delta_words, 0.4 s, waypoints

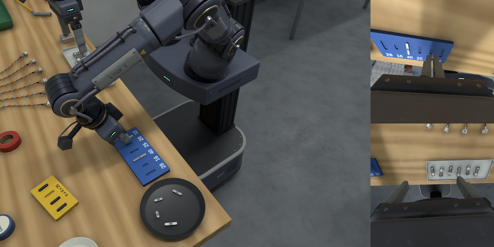R -315 440 732, 0 100 0, -60 0 80, 110. L -161 586 493, 34 90 28, -65 1 76, 5. Camera 1431, 0 74 68, 100 0 0

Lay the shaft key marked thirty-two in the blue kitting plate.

R right 1 tipaway 0 L left 15 down 12 away 19 cw 4 close 5
